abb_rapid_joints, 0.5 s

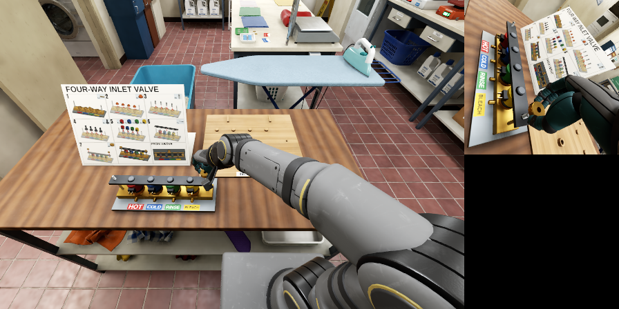R joints -26 -11 7 129 21 25 -29, 359 243 999, 3 3 -100, 70 72 4, 20, tips 12 23 104, 20 56 105, 4 57 105. Torso joints 512. Base. Camera 17 160 1480, 65 0 -76, 1 -100 0
MoveAbsJ [-26.0,-11.2,7.2,128.6,21.4,25.2,-28.8], vmax, fine, tool0;
g_MoveTo 20.4;
Set_thumb [12.2,23.3,103.9];
Set_index [19.8,56.0,104.8];
Set_middle [4.4,56.7,104.7];
Set_torso [511.5];
Set_base [0.0,0.0,0.0];

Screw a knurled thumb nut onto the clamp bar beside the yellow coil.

MoveAbsJ [-25.5,-10.2,8.1,128.8,19.7,24.8,-27.4], vmax, fine, tool0;
g_MoveTo 5.9;
Set_thumb [13.2,39.1,99.0];
Set_index [18.6,48.2,102.8];
Set_middle [5.2,47.9,101.7];
